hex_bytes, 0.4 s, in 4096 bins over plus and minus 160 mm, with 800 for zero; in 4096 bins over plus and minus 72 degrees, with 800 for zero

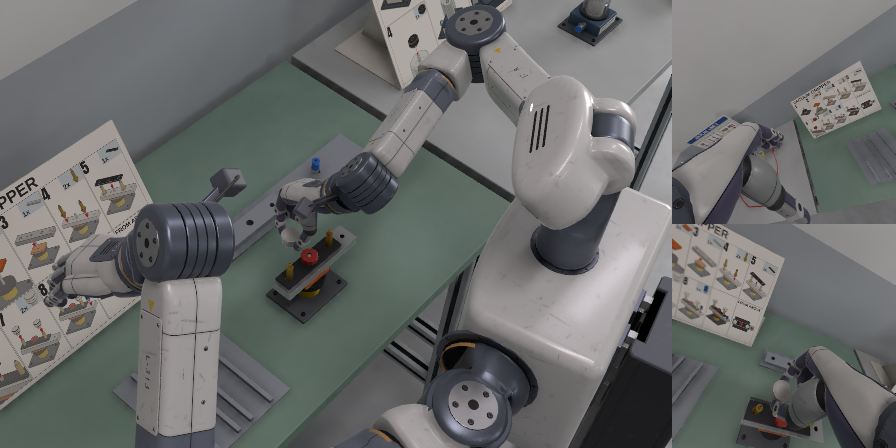R 2 1269 1037, -17 98 -13, -63 0 78, 12, tips 15 28 124, 16 66 125, 6 45 63, -10 42 56, -22 42 51. L -177 887 619, 0 100 0, 87 0 -49, 96, tips 15 12 123, 21 -106 124, 4 -106 125, -13 -107 122, -28 -104 102. Base. Camera 1435, 5 76 64, 100 -6 0

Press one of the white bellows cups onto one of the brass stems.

8837478687FE8027FAFFF8008008008008008008008008008058157F7800800800800800800800800800000800800800800800800800800800800800800800800800800800800
